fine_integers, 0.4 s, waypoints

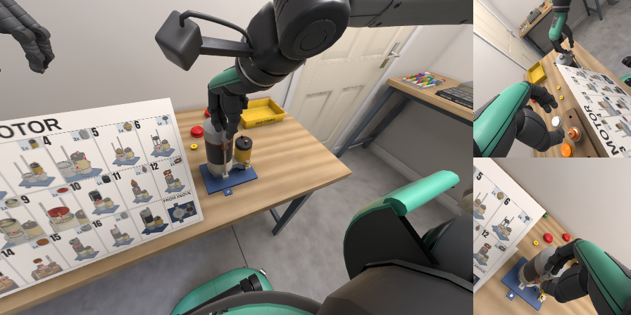R 378 -122 220, -1 1 -100, 99 15 -1, 16, tips 15 31 125, 24 62 126, 6 62 125, -10 40 66, -22 39 60. L 495 162 327, 1 1 -100, -1 100 1, 36, tips 15 -21 124, 24 -73 125, 6 -72 125, -10 -40 66, -22 -39 59. Base. Camera 136 -34 422, 60 -30 -74, -39 -92 5
37764,-12240,21991,-20455,-23713,-11,1596,1461,3118,12469,2376,6223,12553,618,6206,12533,-979,4036,6577,-2169,3904,5983,49536,16238,32666,-198,31346,92,3637,1516,-2109,12402,2380,-7261,12513,583,-7231,12531,-994,-3974,6567,-2170,-3861,5949,0,0,0

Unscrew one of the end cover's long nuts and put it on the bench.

37692,-11996,21880,-28971,-11878,172,1512,1469,3112,12467,2362,6259,12559,664,6259,12552,-982,4050,6582,-2151,3903,5987,49559,16266,32646,-256,31331,102,3683,1524,-2055,12443,2377,-7213,12522,581,-7249,12536,-1000,-3983,6594,-2126,-3884,6027,21,29,4
